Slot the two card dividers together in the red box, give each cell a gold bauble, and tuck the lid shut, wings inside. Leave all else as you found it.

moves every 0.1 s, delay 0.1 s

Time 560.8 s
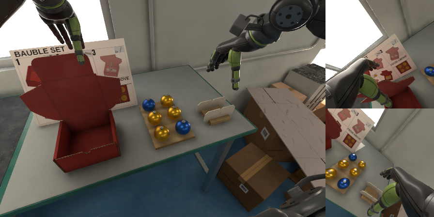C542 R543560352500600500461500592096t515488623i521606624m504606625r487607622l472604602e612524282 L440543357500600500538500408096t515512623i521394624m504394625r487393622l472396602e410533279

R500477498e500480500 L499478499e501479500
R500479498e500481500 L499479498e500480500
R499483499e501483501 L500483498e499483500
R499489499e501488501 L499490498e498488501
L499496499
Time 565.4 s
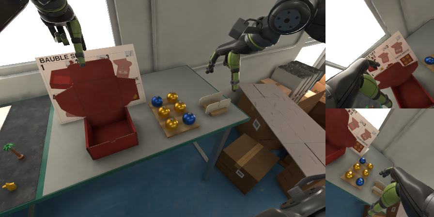C542 R543562352500600500461500592096t515488623i524605624m506606625r490540566l479539560e612524282 L439544357500600500538500408096t515512623i524395624m506394625r490460566l479461560e410532278

Rt500512501i500485501m500488500 L490504475501499493500t500488501i500515501m500512500e472507486
Rt500513501i500487500m500488500 L485508465501498489500t500487501i500513500m500512500e461511478
Rt500512500i500489500m500488500 L484511460501498485500t500488500i500511500m500512500e457518473
Rt500513500i500488500m500488500 L482517463501498483500t500487500i500512500m500512500
Rt500513500i500488500m500488500 L482522471501497483500t500487500i500513500m500512500
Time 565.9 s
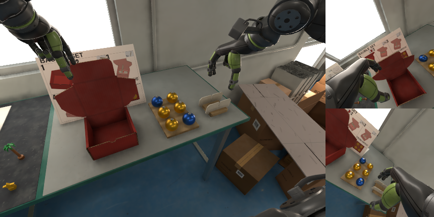C542 R543562352500600500461500592070t515504624i524587625m506590625r490540566l479539560e612524282 L434549343518598503540495409069t515496624i524413625m506410625r490460566l479461560e394538270

Rt500512500i500488500m500488500 L482525478500497482500t500488500i500512500m500512500
Rt500511500i500488500m500488500 L481525481501498482500t500489500i500511500m500512500
Rt500510500i500495500m500488500 L481526482501498483500t500490500i500505500m500511500
Rt500508500i500495500m500495500 L481526482501497483500t500493500i500504500m500505500
Rt500503500m500495500 L481526482501497482500t500497500m500504500
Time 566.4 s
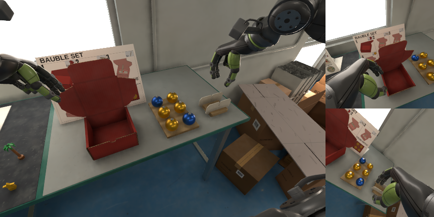C542 R544562352500600500461500592034t515521624i524571625m506571625r490540566l479539560e613524283 L425563332549587506541483411035t515479624i524429625m506428625r490460566l479461560e378556254

Rt500499500i500499500m500499500 L481527482501497482500i500502500
Rt501507498i499496499m500494498r500500499l500500499 L482527482501497483500t501489497i499507498m500507498r500500498l500500498
Rt500501500i500499500m500499500l501500500 L483526482502498484500t500499500i499500500m500501500r500500499l500501500
Rt500509498i499495499m500496499l500500499 L485522485501498486500i500499500r500500501l500500501
Rt501514496i499493498m500494498r500500497l500500497 L488517488501498489500r500500501l500500501
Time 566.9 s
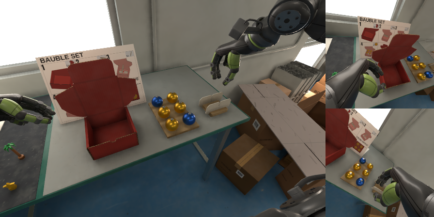C542 R544562352500600500461500592025t515526624i523567625m506567625r490540566l479539559e613524283 L417577323573567511539472412024t515472624i523433625m506433625r490460565l479461559e370572233

Rt500498500i500502500m500501500r500500501l500500501 L493509493501499494500
Rt500493502r500500501l500500501 L498503497500500498500i500499500
Rt499490503
hold
L500499500500500500500
